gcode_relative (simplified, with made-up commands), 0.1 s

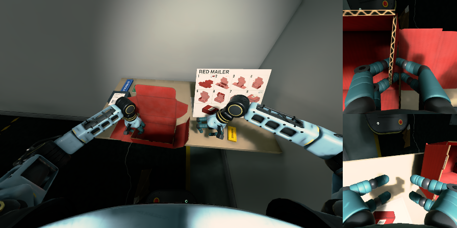R 418 -168 99, 6 34 -94, 13 93 34, 35, tips 18 -26 110, 19 25 109, -19 25 109, -19 -25 110. L 471 205 12, 0 -1 -100, 17 99 -1, 0, tips 18 -3 125, 19 -16 125, -19 -7 125, -19 8 125. Base. Head 0 52. Camera 124 -1 618, 62 0 -79, 0 -100 0

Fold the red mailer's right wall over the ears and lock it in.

T1 G91 G1 X0.0 Y0.0 Z0.0 A0.0 B0.0 C0.0 S35.0
